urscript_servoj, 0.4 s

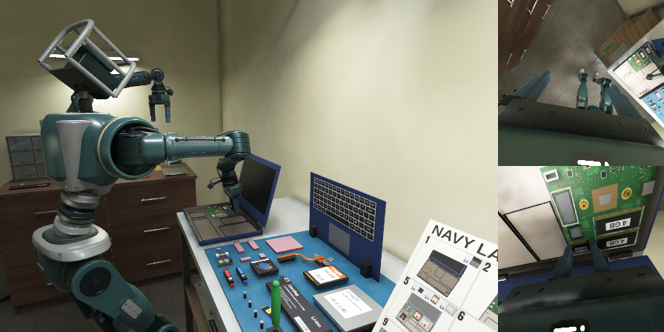R joints 89 32 -113 87 -100 66 -91, 527 -184 27, 15 -9 -99, 49 87 0, 32. L joints 142 37 -124 80 -52 99 -146, 472 250 406, 0 0 -100, 0 -100 0, 110. Torso joints 406. Base. Camera -380 -999 490, 76 62 -21, 63 -78 -1
servoj([1.5592, 0.5667, -1.9703, 1.5249, -1.7505, 1.1589, -1.5928]) # right
rq_move(180) # right
servoj([2.4699, 0.6450, -2.1569, 1.4012, -0.9072, 1.7239, -2.5441]) # left
rq_move(0) # left
set_torso([0.406])
set_base([0.000, 0.000, 0.0000])

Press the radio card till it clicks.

servoj([1.5722, 0.5701, -1.9636, 1.5334, -1.7415, 1.1726, -1.5940]) # right
